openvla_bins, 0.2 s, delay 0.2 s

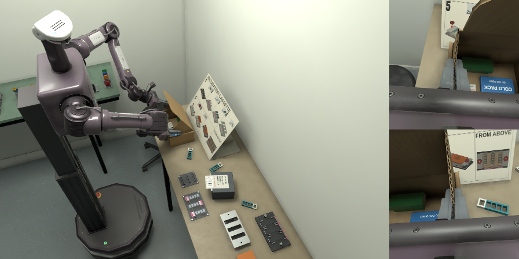R -93 10 1687, 87 5 50, 32 71 -63, 2. L -167 -155 1786, 76 20 62, 35 69 -64, 2. Base. Camera 2236, 0 -67 -75

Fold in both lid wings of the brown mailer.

128 128 128 128 128 128 3 128 128 128 128 128 128 36 128 128 128
